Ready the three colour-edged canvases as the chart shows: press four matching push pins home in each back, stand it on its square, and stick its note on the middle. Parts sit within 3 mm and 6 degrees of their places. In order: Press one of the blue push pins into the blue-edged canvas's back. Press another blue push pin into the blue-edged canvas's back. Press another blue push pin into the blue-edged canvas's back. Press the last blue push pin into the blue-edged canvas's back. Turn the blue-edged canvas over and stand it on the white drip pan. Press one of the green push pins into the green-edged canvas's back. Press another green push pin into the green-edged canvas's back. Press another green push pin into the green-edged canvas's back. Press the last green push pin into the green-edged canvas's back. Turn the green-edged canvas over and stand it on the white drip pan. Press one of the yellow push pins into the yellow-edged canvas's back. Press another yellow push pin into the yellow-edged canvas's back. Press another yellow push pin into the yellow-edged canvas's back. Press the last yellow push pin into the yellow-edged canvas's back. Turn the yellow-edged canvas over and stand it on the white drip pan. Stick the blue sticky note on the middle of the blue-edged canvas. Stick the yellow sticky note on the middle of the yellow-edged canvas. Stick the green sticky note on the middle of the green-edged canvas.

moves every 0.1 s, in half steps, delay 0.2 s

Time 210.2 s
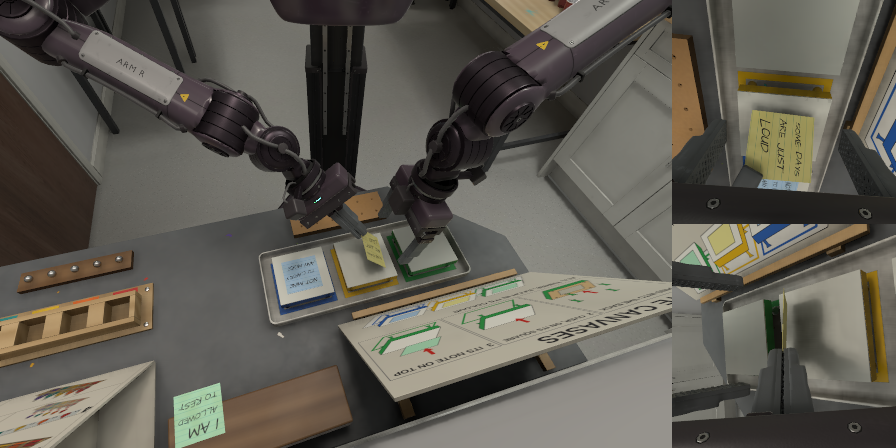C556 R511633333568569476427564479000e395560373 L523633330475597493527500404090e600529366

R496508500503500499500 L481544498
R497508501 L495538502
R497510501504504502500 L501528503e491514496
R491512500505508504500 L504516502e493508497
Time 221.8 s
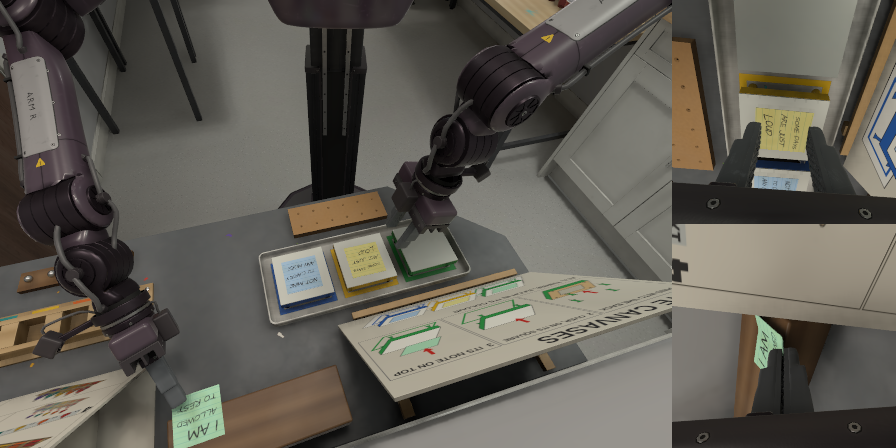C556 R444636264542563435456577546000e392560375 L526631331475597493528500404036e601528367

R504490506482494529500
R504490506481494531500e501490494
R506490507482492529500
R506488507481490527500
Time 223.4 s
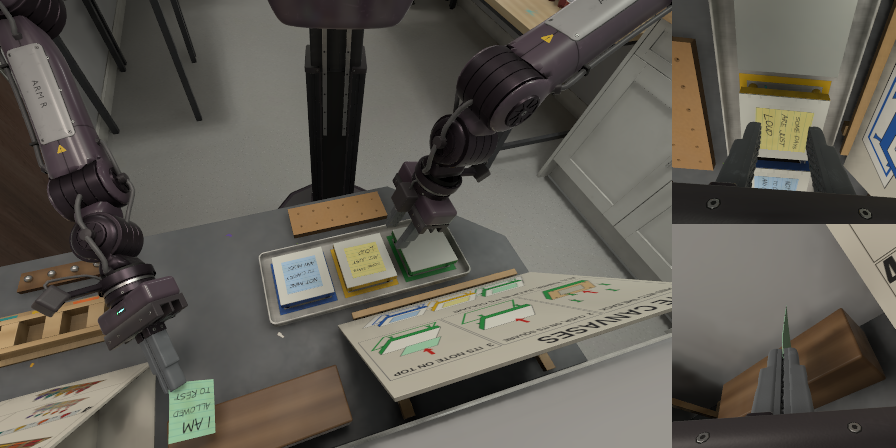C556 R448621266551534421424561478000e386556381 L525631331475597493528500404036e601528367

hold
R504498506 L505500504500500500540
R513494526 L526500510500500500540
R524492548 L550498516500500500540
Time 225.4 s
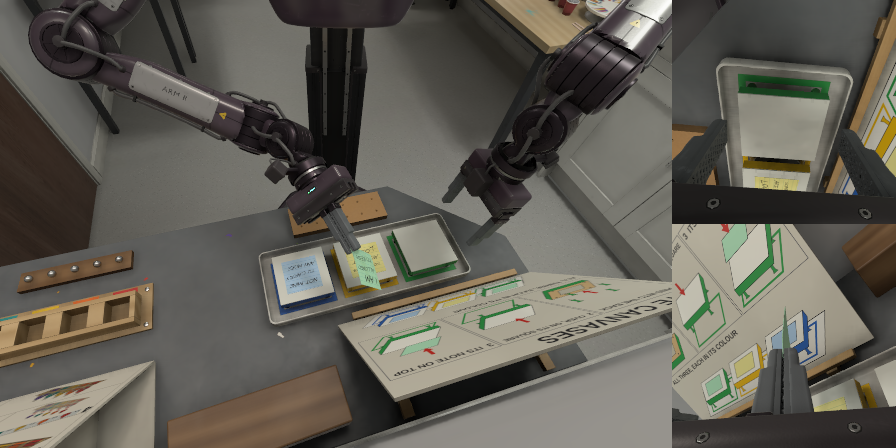C556 R508622319551533421425563479000e397574379 L556631340475596493528500404090e621530391

R578516560e580552499
R577518557e583550505
R574522556e583544511
R565528550e576538517
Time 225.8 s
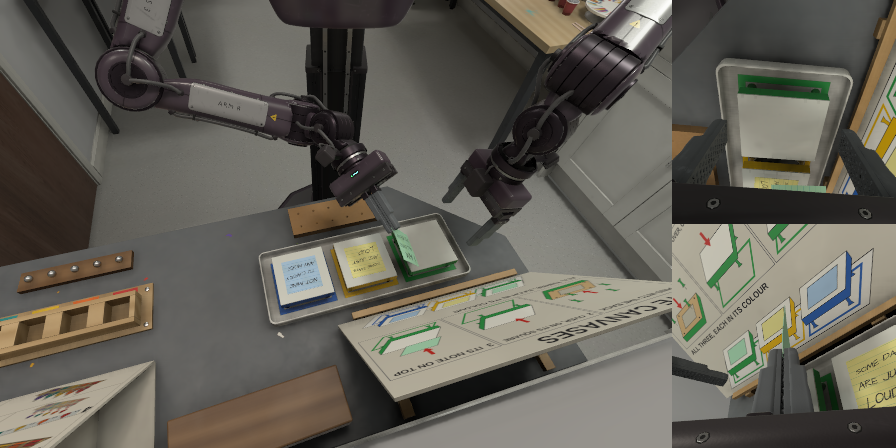C556 R526625332551532421426564478000e414586378 L556631340475596493528500404090e621530391

R546526539501500498500e558528518
R530520527
R514512513
hold
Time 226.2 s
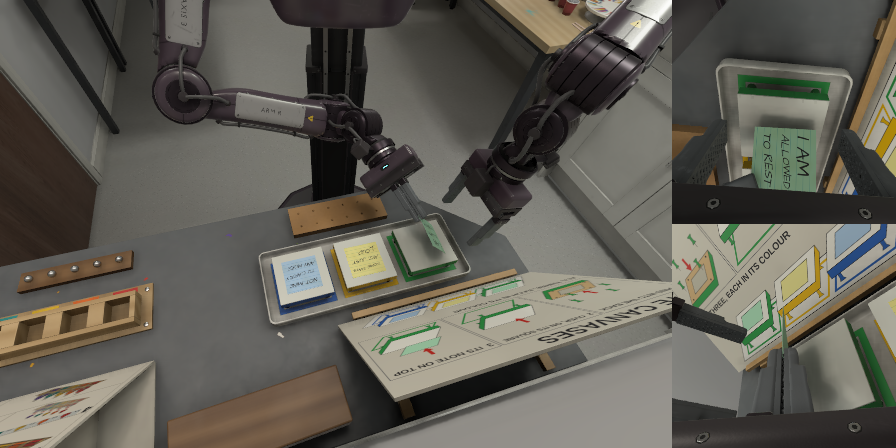C556 R540631341551532420426564479000e430594381 L556631340475596493528500404090e621530391

hold
R497498503
hold
hold
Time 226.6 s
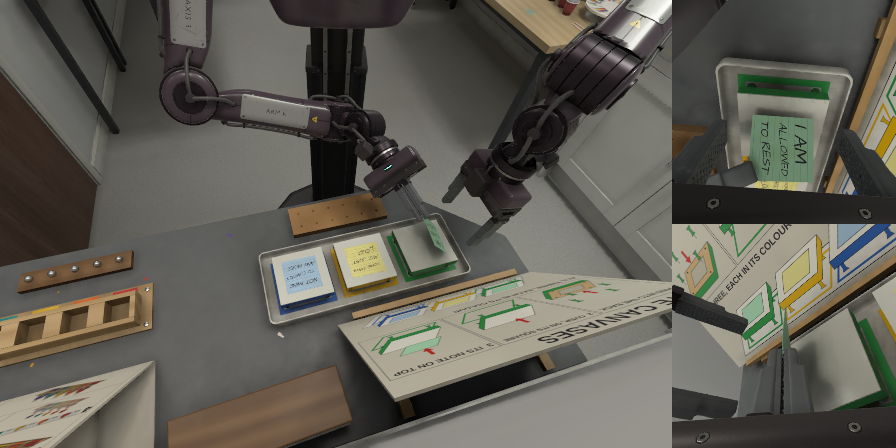C556 R541632341551532421426564479000e432595382 L556631339475596493528500404090e621530391

L497498503
R497500503 L495498502
hold
hold
hold
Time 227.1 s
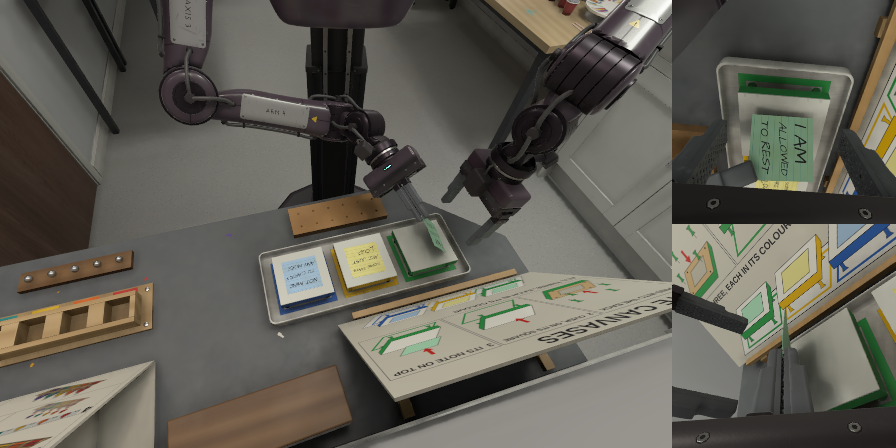C556 R541632342551533421426564479000e432595382 L556631340475596493528500404090e621530391

R498502504498502499500 L479512497500500500486
R497506503499502497500 L462528492
R495508502499502497500 L460540491501500498500
R495508502497502497500 L468546492
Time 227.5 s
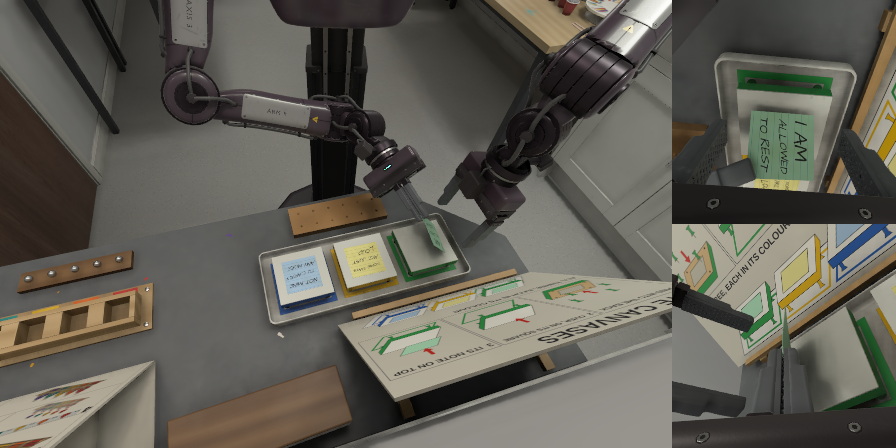C556 R541633342551532420427565479000e432595382 L553633339474596493528500404090e620531389

R498508504 L483544499
R498508504499502497500 L495536502
R494510504502506501500 L501526503e492510490
R488512501506508505500 L501518503e492504490
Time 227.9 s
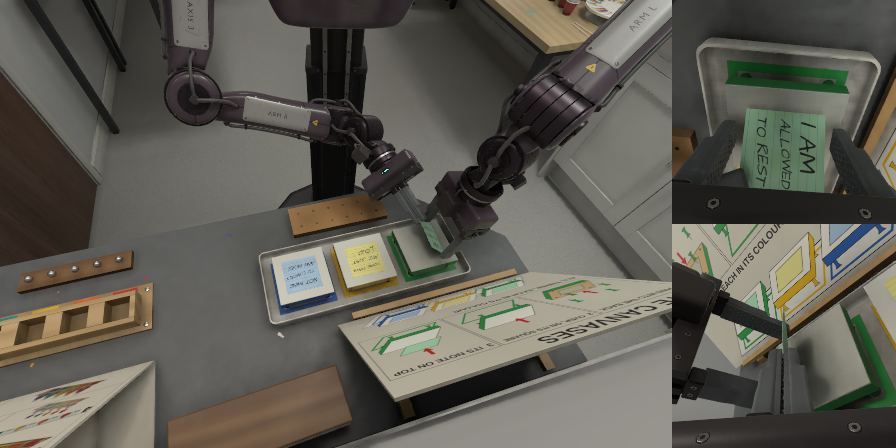C556 R540635342551530419428566479000e433597384 L547643337475597493528500404076e615535380

R487514499507510508500 L497506501
R490516498507512508500
R493514497507512508500
R494514499508512506500
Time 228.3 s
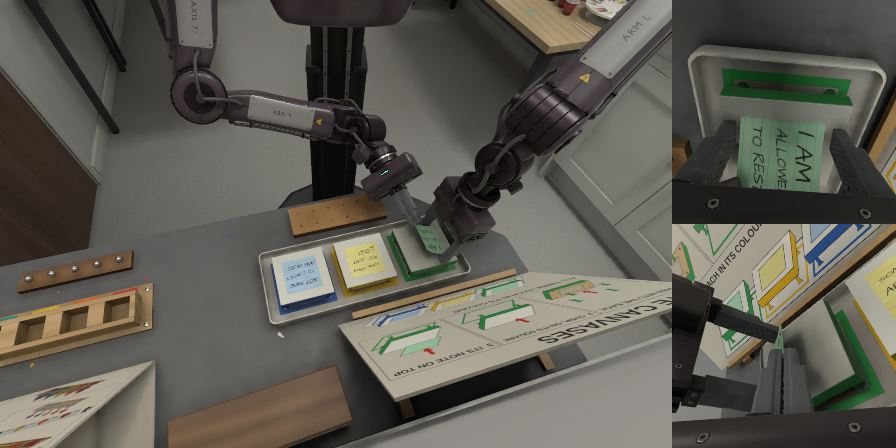C556 R538638342544535417424564487000e435598385 L548646337475597493528500404076e614536379

R497510501506510505500
R497508501505508504500
hold
hold
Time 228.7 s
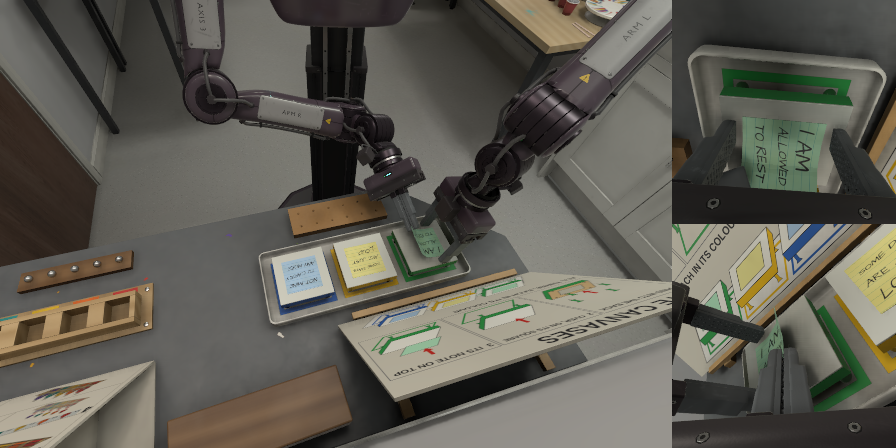C556 R537641341535542416420561497000e439599388 L548646337475597493528500404076e614536379

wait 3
R498498499
hold
hold
L498492504
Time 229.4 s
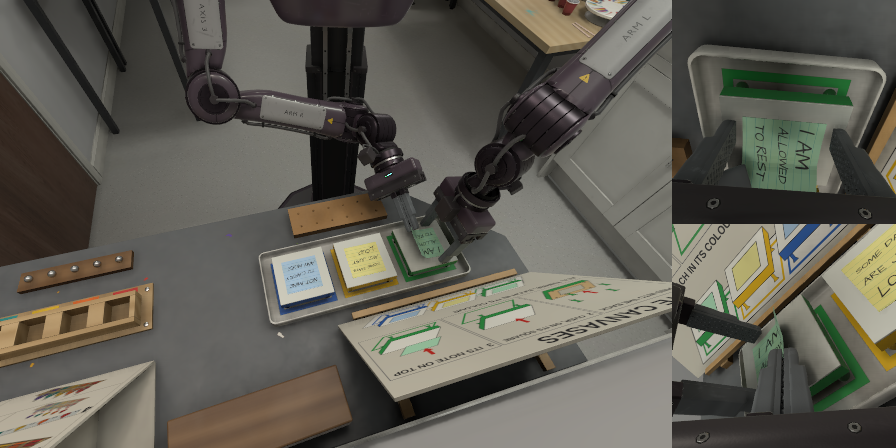C556 R537642341534543416420560498000e440600388 L548646337475597493528500404076e614536379

L497482503500500500460
L494482499
L493492501502500501500
L493502501
